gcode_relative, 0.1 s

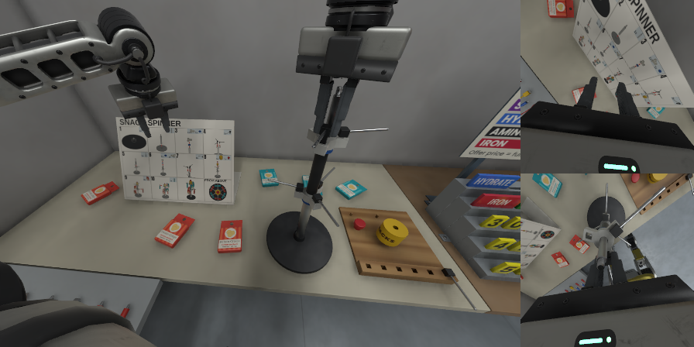R 400 17 386, 0 0 -100, -17 -99 0, 15. L 423 427 303, 21 36 -91, 87 -50 0, 36. Base. Head 20 40. Camera 120 29 506, 72 26 -64, 34 -94 0

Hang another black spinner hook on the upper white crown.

T1 G91 G1 X-0.3 Y0.4 Z-4.2 A0.0 B0.0 C0.0 S0.0
